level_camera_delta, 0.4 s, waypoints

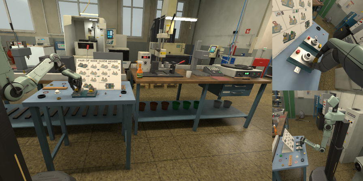R -462 385 965, 0 100 0, 99 0 12, 9, tips 20 36 149, 21 75 151, 8 54 76, -14 51 68. Base. Camera 1320, 2 37 93, 100 -5 0

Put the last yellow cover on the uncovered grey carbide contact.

R499509500500500500491t501509498i501491498m500500500r500500500
